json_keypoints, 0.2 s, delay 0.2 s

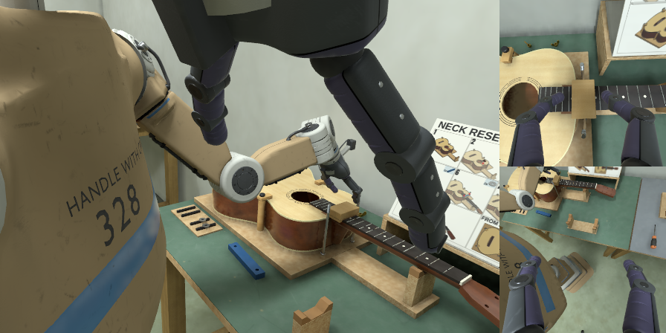R 232 -164 536, 32 46 -83, 69 -71 -13, 126, tips 0 -74 146, 0 74 147. L 540 542 194, 48 30 -82, 51 -86 -1, 58, tips 0 37 146, 0 -37 146. Base. Camera 181 -365 612, 10 93 -35, 100 -9 4
{"right": {"points": [194.0, -219.8, 635.2, 181.3, -112.5, 545.4, 282.3, -216.3, 526.0], "thumb": [0.0, -74.4, 146.1], "index": [0.0, 73.6, 146.7]}, "left": {"points": [481.5, 505.8, 292.4, 559.6, 508.3, 193.4, 519.6, 575.2, 194.2], "thumb": [0.0, 37.4, 145.8], "index": [0.0, -37.1, 146.4]}, "base": [0.0, 0.0, 0.000]}

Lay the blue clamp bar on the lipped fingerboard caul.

{"right": {"points": [194.1, -220.1, 635.1, 181.5, -112.8, 545.3, 282.5, -216.6, 526.0]}, "left": {"points": [481.8, 505.6, 294.4, 559.8, 507.9, 195.2, 519.6, 575.1, 196.1], "index": [0.0, -37.9, 146.4]}, "base": [0.0, 0.1, 0.000]}
